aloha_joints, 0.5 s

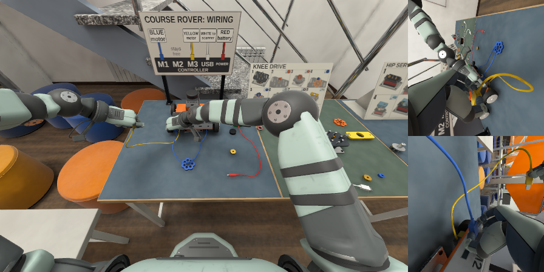R joints 120 -7 39 76 -2 -9 -91, 591 134 75, 57 7 -82, -10 99 1, 6, tips 16 26 91, 16 51 91, 5 38 53, -9 36 47. L joints 162 26 -14 107 -31 -34 -103, 502 260 176, 49 1 -87, -2 100 0, 6, tips 14 -26 90, 15 -52 91, 5 -38 53, -9 -36 47. Torso joints 676. Base. Head 0 49. Camera 132 2 546, 66 0 -75, 0 -100 0
[2.824, 0.457, -0.248, 1.876, -0.546, -0.595, -1.793, 0.07, 0.014, -0.026, 0.090, 0.015, -0.052, 0.091, 0.005, -0.038, 0.053, -0.009, -0.036, 0.047, 2.097, -0.114, 0.677, 1.327, -0.030, -0.155, -1.592, 0.07, 0.016, 0.026, 0.091, 0.016, 0.051, 0.091, 0.005, 0.038, 0.053, -0.009, 0.036, 0.047, 0.676, 0.000, 0.000, 0.000, 0.000, 0.850]

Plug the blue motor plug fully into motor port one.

[2.827, 0.456, -0.250, 1.878, -0.546, -0.594, -1.794, 0.00, 0.016, -0.033, 0.087, 0.017, -0.043, 0.086, 0.005, -0.038, 0.053, -0.009, -0.036, 0.047, 2.121, -0.116, 0.696, 1.367, 0.009, -0.141, -1.533, 0.12, 0.016, 0.023, 0.091, 0.016, 0.053, 0.092, 0.005, 0.038, 0.053, -0.009, 0.036, 0.046, 0.676, 0.000, 0.000, 0.000, 0.000, 0.850]
